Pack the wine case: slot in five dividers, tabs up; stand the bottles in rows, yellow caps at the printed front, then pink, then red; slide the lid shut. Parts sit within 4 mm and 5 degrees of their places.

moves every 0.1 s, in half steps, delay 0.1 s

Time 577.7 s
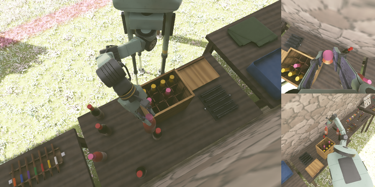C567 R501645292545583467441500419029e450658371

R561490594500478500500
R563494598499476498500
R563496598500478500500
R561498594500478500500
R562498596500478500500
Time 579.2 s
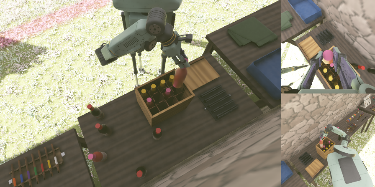C567 R541650353554583489480499402029e444661374

R502536503
R505536504
R506536505
R506526505
R501516502
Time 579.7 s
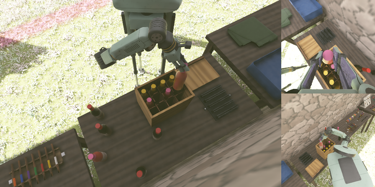C567 R543660354555583489481499402029e441667373

R500506500
R500502500
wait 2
R498496501
hold
R500498503502500499500
R501504504
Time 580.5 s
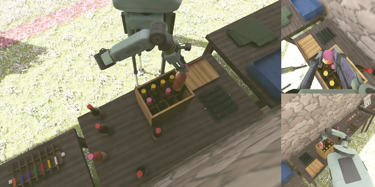C567 R543662354554583489481500402029e441668373

R502510506e500512493
R501516504e498514494
R500520503
R498526501
R498530501
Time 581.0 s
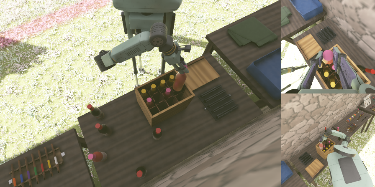C567 R543666354555583490481500402029e439672372

R498544501501498502500
R498556501
R498574501
R498586501
R498594501
